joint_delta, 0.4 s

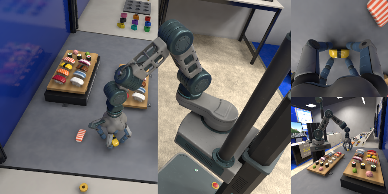R joints -13 -58 28 112 0 40 127, 340 383 820, 0 0 -100, 55 -83 0, 62, tips 0 -40 158, 41 0 158, 0 40 157, -40 0 158. Torso joints 550. Base. Camera -125 830 1660, 44 -60 -67, -72 -68 13

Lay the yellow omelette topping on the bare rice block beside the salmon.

R500500503500500496500489t500506500i494500500m500495500r505500500 B500500500
